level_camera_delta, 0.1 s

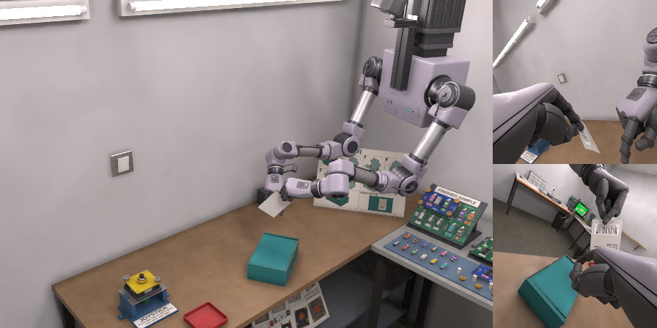R 146 941 1695, -1 98 -21, -4 -21 -98, 0, tips 32 78 95, 26 110 121, 5 40 64, -11 38 59, -27 36 54. L 155 818 1561, -42 80 42, 86 50 -9, 0, tips 10 -46 122, 20 -44 123, 5 -45 63, -12 -42 56, -28 -41 51. Base. Camera 1119, 1 40 92, 100 -2 0

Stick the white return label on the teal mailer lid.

R501502500500500500500t500500500i500500500m500500500r500500501l500500500 L500501500500500500500t506495498i500504498m500500500r500500500l500500500 B500500500
